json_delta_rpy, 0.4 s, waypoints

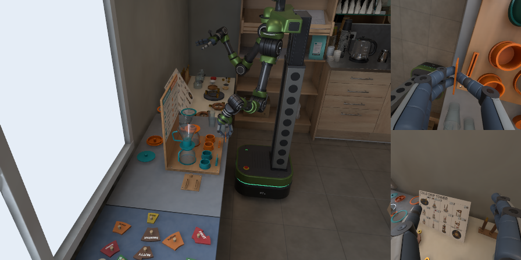R 597 -218 397, 85 40 -34, 42 -91 0, 126, tips 0 -75 146, 12 74 147, -12 74 147. L 321 606 84, -9 -2 -100, 99 14 -9, 0, tips 0 8 145, 12 -7 146, -12 -8 146. Base. Camera 258 2173 1075, 13 -84 -52, -99 -15 -1

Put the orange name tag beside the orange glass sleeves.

{"right": {"position": {"x": -0.1, "y": -0.2, "z": -0.1}, "rotation": {"roll": 0.1, "pitch": 0.0, "yaw": 0.0}, "thumb": {"thumb_x": 0.0, "thumb_y": 0.1, "thumb_z": 0.0}}, "left": {"position": {"x": 26.0, "y": 11.5, "z": -11.4}, "rotation": {"roll": -0.3, "pitch": 1.2, "yaw": -8.0}, "thumb": {"thumb_x": 0.0, "thumb_y": -11.1, "thumb_z": -5.6}, "index": {"index_x": 0.0, "index_y": 10.8, "index_z": -4.7}, "middle": {"middle_x": 0.0, "middle_y": 9.8, "middle_z": -4.7}}}
